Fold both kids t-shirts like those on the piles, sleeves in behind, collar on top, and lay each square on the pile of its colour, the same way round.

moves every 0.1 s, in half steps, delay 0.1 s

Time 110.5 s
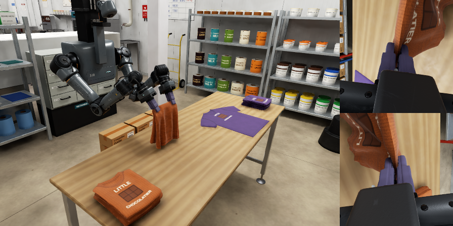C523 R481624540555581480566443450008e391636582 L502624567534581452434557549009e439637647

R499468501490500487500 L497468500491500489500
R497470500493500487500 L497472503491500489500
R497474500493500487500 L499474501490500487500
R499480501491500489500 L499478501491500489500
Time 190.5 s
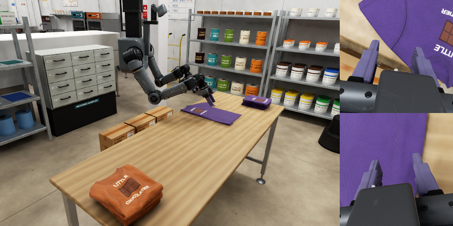C523 R578653651552584487464507407052e472647662 L558654724549585481465499406053e477652790

R466494567499488504500 L559494585503488503500
R467496566499488504500e488510541 L559492585503488503500
R467496563497488506500e489508540 L558492581501488501500
R468496559496490504500e488506536 L555492575501488501500
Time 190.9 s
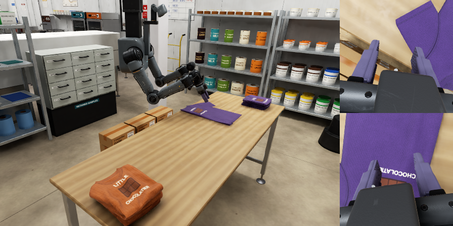C523 R570652666550586490473505404053e468650670 L572652743548587486473499404053e478651789

R471496556497490503500e488506536 L552494573501488501500
R474496553499488504500e486504534 L548494569501488501500
R475496548499488504500 L543494562501488501500
R478496543499488504500 L538494553501488501500
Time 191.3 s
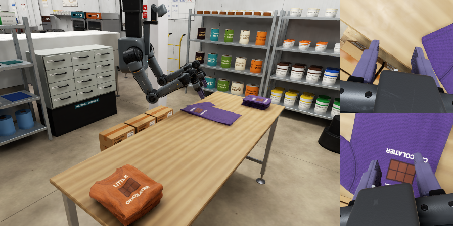C523 R565651676549587492480502402053e465651678 L582651757548587490481499402053e483649790

R481498537497488506500 L532496548501488501500
R486498526499490504500 L523496534501490501500
L512498514
R499500501 L501500501
